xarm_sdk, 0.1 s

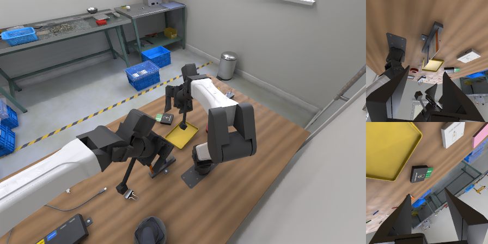R 315 -344 925, 65 12 -75, 33 85 42, 75. L 163 -138 939, 13 -55 -83, 98 18 4, 75. Camera -101 -50 1442, 50 -42 -76, -65 -76 0
right.set_servo_cartesian([314.8, -344.4, 925.1, 150.7, 31.1, 142.8])
right.set_gripper_position(850)
left.set_servo_cartesian([162.6, -137.9, 939.3, 177.6, 34.2, 98.8])
left.set_gripper_position(850)

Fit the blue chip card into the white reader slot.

right.set_servo_cartesian([317.2, -346.2, 925.6, 151.0, 31.0, 143.3])
left.set_servo_cartesian([150.7, -173.5, 937.1, 177.4, 35.4, 92.7])
